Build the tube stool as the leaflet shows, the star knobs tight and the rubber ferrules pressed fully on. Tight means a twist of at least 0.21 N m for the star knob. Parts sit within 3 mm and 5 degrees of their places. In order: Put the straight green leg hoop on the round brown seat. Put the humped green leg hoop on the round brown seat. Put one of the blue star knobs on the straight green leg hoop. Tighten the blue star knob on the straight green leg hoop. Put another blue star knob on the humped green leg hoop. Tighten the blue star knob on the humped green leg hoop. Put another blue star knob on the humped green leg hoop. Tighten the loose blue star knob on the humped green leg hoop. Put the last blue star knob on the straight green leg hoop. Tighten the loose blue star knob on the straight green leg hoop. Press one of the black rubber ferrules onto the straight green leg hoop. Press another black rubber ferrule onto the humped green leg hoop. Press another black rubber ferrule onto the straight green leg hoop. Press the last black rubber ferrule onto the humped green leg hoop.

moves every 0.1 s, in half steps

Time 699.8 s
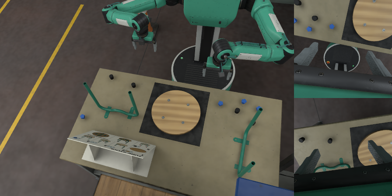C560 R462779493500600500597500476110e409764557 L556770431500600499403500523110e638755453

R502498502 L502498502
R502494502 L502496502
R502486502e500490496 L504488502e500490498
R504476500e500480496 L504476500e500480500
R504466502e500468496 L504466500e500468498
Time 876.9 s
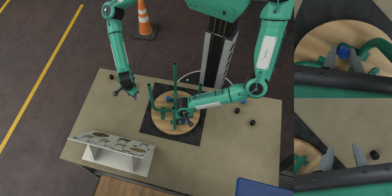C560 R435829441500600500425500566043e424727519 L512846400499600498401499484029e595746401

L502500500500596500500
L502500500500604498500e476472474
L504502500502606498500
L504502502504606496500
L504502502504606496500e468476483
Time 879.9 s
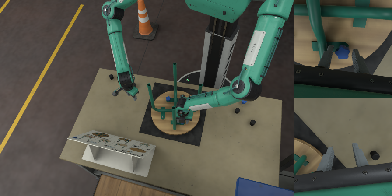C560 R435829441501600500425500566043e424727519 L511846400499600498598501479043e575725386

hold
hold
hold
L502480500
L504462500e504474480
L517458496502496500500e513470473
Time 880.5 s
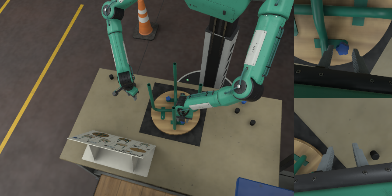C560 R435829441501600500425500566043e424726519 L511841400499600498598501479043e576722384

L533466491502492498500
L556474487502480498500
L574478487502468500500
L592488489502456498500
L601496492502448498500
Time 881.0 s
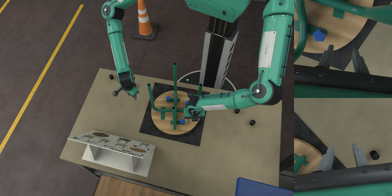C560 R435829441501600500425500566043e424726519 L526836397500600499600500502043e591717376

L605502496500440498500
L604502500500438498500e595502493
L602502508500436498500e594504501
L599502514500432500500e598506510
L596502526500430500500
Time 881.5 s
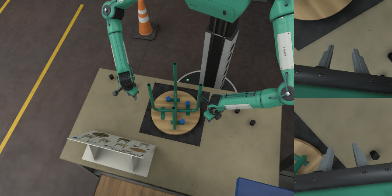C560 R435829441500600500425500566043e424726519 L554837398500600500583500557043e618718375

L591500533500430500500
L586500541500430498500
L582500546500428498500
L577500550500426498500
L577500550498426500500e577508538
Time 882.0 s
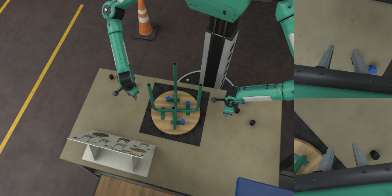C560 R435829441500600500425500566043e425726519 L576837408501600500530499595043e642722384

L577502552498426500500
L577502554500426500500
L577502556500428498500
L575502556500428498500
L569502551500434500500
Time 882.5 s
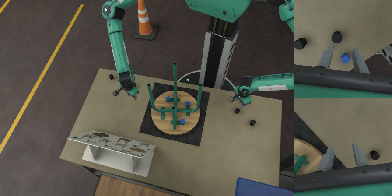C560 R435829441500600500425500566043e424727519 L599838424501600500458500591043e662722396

L562500546500444500500
L550502539500460500500e532492525
L537502532500476500500
L520500518500488500500
hold
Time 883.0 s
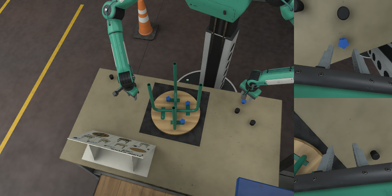C560 R435829441500600500425500566043e425727519 L609839432500600500435500576043e670720403

L502500502
hold
hold
hold
L501520506498502500500
L503540510498504500500
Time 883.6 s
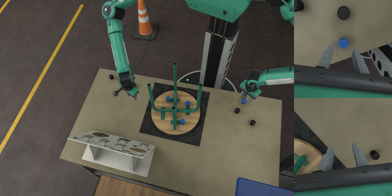C560 R435829441500600500425500566043e425727519 L609841432500600500436500577043e670722404

L501544510
L500538504
L500530502
L502524502
L502518502
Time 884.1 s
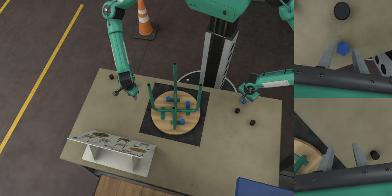C560 R435829441500600500425500566043e425727519 L609850433501600500437501577043e666728406

L500512502
hold
L500500500
L502500500500500500476
hold
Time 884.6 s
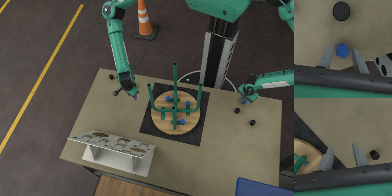C560 R435829441500600500425500566043e425727519 L609852433500600500437500577039e666729407

hold
hold
L500496502
L500492502
L500484500
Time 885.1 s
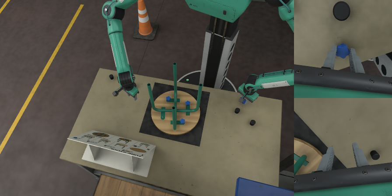C560 R435829441500600500425500566043e425727519 L609851433501600500437501578029e666728407

L500476500
L500474502
L500482502e503490490
Le499494492
hold
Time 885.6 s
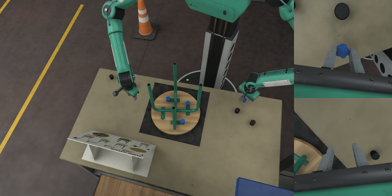C560 R435829441500600500425500566043e424727519 L609847433500600500437500577029e667726405

hold
L505494515500516500500
L508486523500534502500
L512482519500546502500
L515480508500550500500
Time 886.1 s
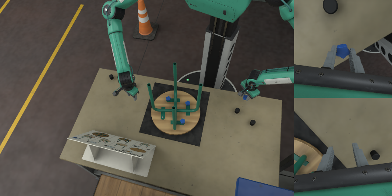C560 R435829441500600500425500566043e425727519 L611845436500600500459500591029e668724404

L518478478500548500500
L522480442500540500500e502456462
L523484408500522500500e504446458
L521486386500508500500e504446462
L514488383500500500500e501452466
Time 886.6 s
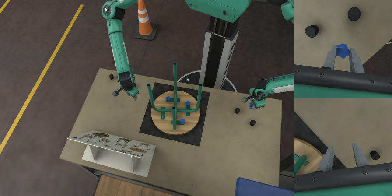C560 R435829441500600500425500566043e425727519 L616840415500600500481500598029e669713395

L501488392500498500500
L483486404500502500500
L464482416500508500500
L438476434498518500500
L419472448498526500500
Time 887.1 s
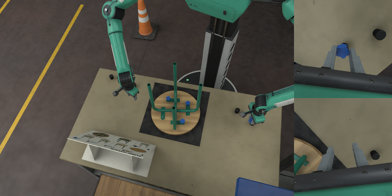C560 R435829441500600500425500566043e424727519 L607835392500600500490500599029e665706388

L401468466500534500500e440504460
L391466481500538500500e430506459
L386466495500540500500
L385468507500542500500
L384470515500542500500
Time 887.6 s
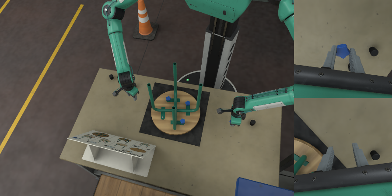C560 R435829441500600500425500566043e425727519 L577827389500600500526500597029e647709378

L386470519500542500500
L385472521500542502500e402510472
L383474521500540502500
L383476523500538500500
L385480527500538500500
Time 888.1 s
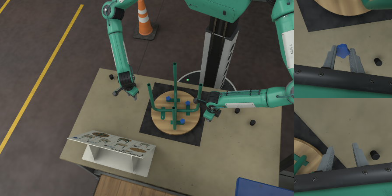C560 R435829441500600500425500566043e424727519 L546820394500600500559500581029e622712372

L393484528500534502500
L401488526500530502500e399506502
L409494527500526500500
L415498530500524500500
L416504534500520502500
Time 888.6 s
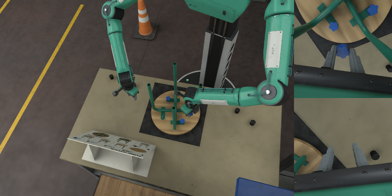C560 R435829441500600500425500566043e424727519 L520819401501600500578499563029e596714373

L416510536500516502500
L422516537498510500500
L424522537e422522541
L420528534500486502500e423528549
L416536532500468502500
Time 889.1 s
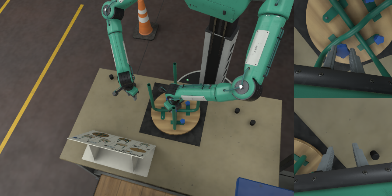C560 R435829441501600500425500566043e424726519 L498825410500600500577500563029e575721383

L423540523500446500500
L435538512498428500500
L450534501498418502500
L462530494498418502500e467528551
L475524489500428500500e472518541
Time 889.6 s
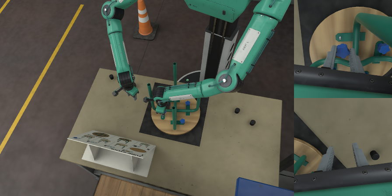C560 R435829441501600500425500566043e424726519 L483834412500600500529500596029e562731399

L483518492500446500500e479514532
L492508495498470502500
hold
L504498498500498500500
hold
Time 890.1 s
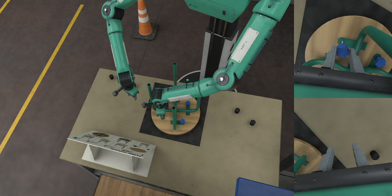C560 R435829441500600500425500566043e424727519 L481837411500600500503500600029e560733403

hold
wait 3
L504496500
hold
hold
hold
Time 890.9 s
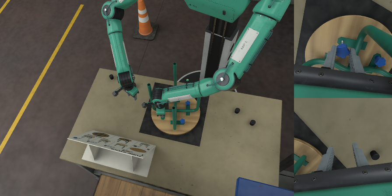C560 R435829441501600500425500566043e424727519 L481836411500600500503500600029e560733403

L504506500500508500500
L504516498500516502500
L504518498500516502500
L504514498500514502500
L502512500
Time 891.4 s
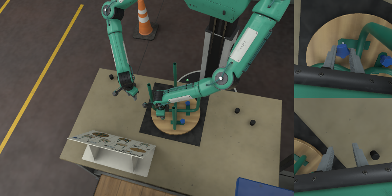C560 R435829441501600500425500566043e424727519 L481841410500600500515500599029e560734405

L502510502500502500500
L502508502500494500500
L504508500500486500500
L504510500500478500500
L502508500500474500500
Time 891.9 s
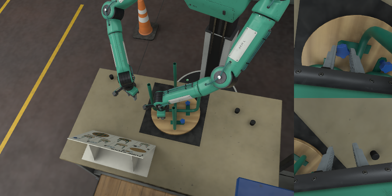C560 R435829441501600500425500566043e424727519 L481844411500600500503500600029e559736408

L502506500498476500500
L502504500498480500500
L502502500500488500500
hold
hold
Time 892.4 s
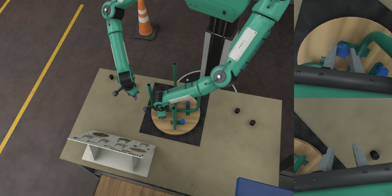C560 R435829441500600500425500566043e424727519 L481844411500600500492500600029e558737410

L502502500502544504500
L502502500502590504500e492490495
L504502500500612502500
L504502500498614500500
L504502500498616498500
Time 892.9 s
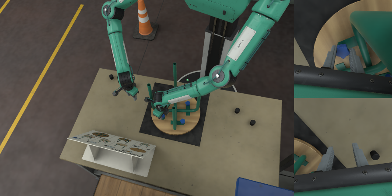C560 R435829441501600500425500566043e424727519 L481844410500600500560500580029e557735408

L504504500498616498500e479488506
L504504500500616502500
L504504500502616504500
L504504502503616506500
L504504502503616508500e498494496
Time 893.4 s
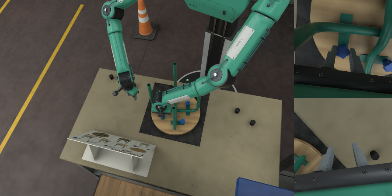C560 R435829441501600500425500566043e424727519 L481844410500600500599500487029e555732407

L504504502503616508500
L504502502501616506500
L504502502499616506500
L506502503499608506500
L506502503502568504500e496498502
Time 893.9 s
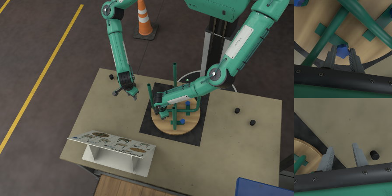C560 R435829441501600500425500566043e424726519 L481844410499600501534501406029e554730406

L506502503502526502500
L506502503502506502500
hold
L506502503502502502515
L506502503502502502513
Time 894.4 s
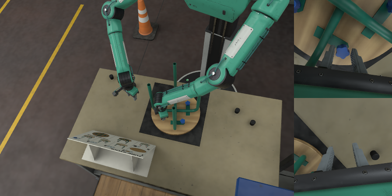C560 R435829441501600500425500566043e424726519 L481845410498600501529501404044e554730406

hold
hold
L504498502502492500500
L504500502502452498500
L504500500502410498500
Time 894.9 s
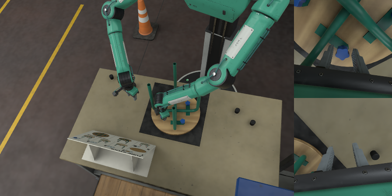C560 R435829441501600500425500566043e424726519 L481845410498600502542503409042e554731406

L502498500500390496500e501506506
L502498500500386496500
L500498502498384496500
L504498500497384494500e495506514
L504496500497386494500
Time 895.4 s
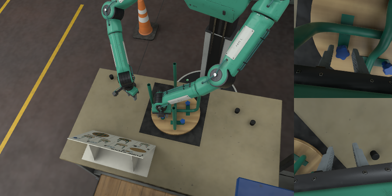C560 R435829441501600500425500566043e424727519 L481845410500600500600500501042e555733407

L502496500494386495500
L502498502498384498500e497506514
L502498502502384502500
L502496500504386502500
L502498500504386502500
